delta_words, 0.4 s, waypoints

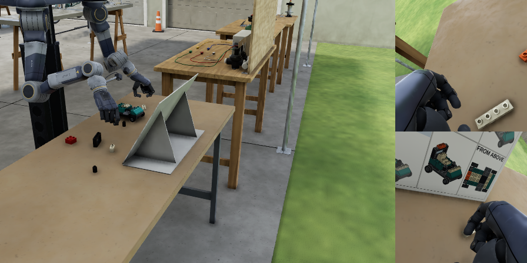R -333 608 1430, 0 100 1, 62 0 -79, 25, tips 17 19 106, 16 75 107, 7 43 74, -10 40 66, -21 39 59. L -259 638 1869, 0 100 0, -98 0 -21, 13, tips 17 -27 107, 17 -67 108, 6 -43 74, -10 -40 66, -21 -39 59. Base. Camera 684, 1 40 92, 100 -4 0

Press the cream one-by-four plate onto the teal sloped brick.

R left 12 down 5 near 82 cw 29 open 1t500499500i500500500m500500500r500500500l500500499 L right 0 close 1t500500500i499500500m500500499r500500499l500500500 B500500500
